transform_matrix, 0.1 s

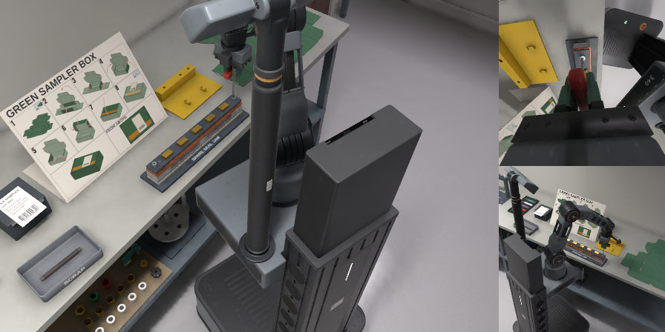R 420 -96 172, -1 0 -100, -93 -37 0, 17. Base. Camera -544 569 1168, 50 -38 -77, -59 -81 2
matrix: 0.368 -0.930 -0.006 0.420 -0.930 -0.368 0.003 -0.096 -0.005 0.005 -1.000 0.172; gripper: 0.017
base: 0.000 0.000 0.000

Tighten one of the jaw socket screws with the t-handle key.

matrix: 0.755 -0.655 -0.011 0.420 -0.655 -0.755 0.002 -0.097 -0.009 0.006 -1.000 0.173; gripper: 0.000
